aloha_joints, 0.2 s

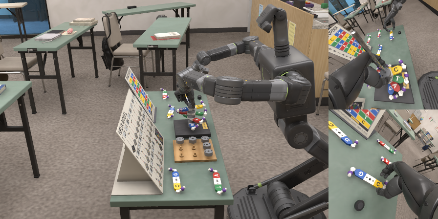R joints 113 92 -113 109 72 -45 25, 466 -466 47, 0 0 -100, 100 0 0, 38, tips 15 20 125, 24 73 125, 6 73 125, -10 40 66, -21 39 60. L joints 113 29 -103 97 121 -46 -3, 463 -29 145, -28 -12 -95, -40 92 0, 28, tips 15 -24 124, 24 -67 125, 6 -67 125, -11 -43 56, -22 -42 51. Torso joints 173. Base. Camera 553 1537 821, 2 -91 -41, -100 -1 -3
[1.973, 0.506, -1.794, 1.700, 2.104, -0.797, -0.061, 0.29, 0.015, -0.024, 0.124, 0.024, -0.067, 0.125, 0.006, -0.067, 0.125, -0.011, -0.043, 0.056, -0.022, -0.042, 0.051, 1.965, 1.599, -1.972, 1.899, 1.248, -0.792, 0.430, 0.40, 0.015, 0.020, 0.125, 0.024, 0.073, 0.125, 0.006, 0.073, 0.125, -0.010, 0.040, 0.066, -0.021, 0.039, 0.060, 0.173, 0.000, 0.000, 0.000]

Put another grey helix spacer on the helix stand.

[1.972, 0.506, -1.795, 1.700, 2.103, -0.797, -0.061, 0.31, 0.015, -0.024, 0.124, 0.024, -0.069, 0.125, 0.006, -0.069, 0.125, -0.011, -0.043, 0.056, -0.022, -0.042, 0.051, 1.927, 1.585, -1.994, 1.883, 1.218, -0.735, 0.453, 0.40, 0.015, 0.020, 0.125, 0.024, 0.073, 0.125, 0.006, 0.073, 0.125, -0.010, 0.040, 0.066, -0.021, 0.039, 0.059, 0.173, 0.000, 0.000, 0.000]
